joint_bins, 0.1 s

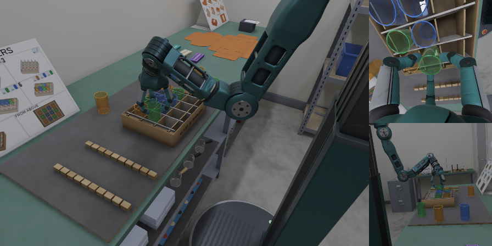R joints -20 10 114 -40 -100 -130, 449 52 110, 4 -6 -100, -70 71 -7, 44, tips 0 -30 152, 26 15 152, -26 15 152. Torso joints 715. Base. Camera 57 622 569, 34 -72 -61, -88 -47 5

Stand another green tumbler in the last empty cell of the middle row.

128 127 125 128 132 131 51 128 128 128 128 128 128 128 128 128 128 128 128 128
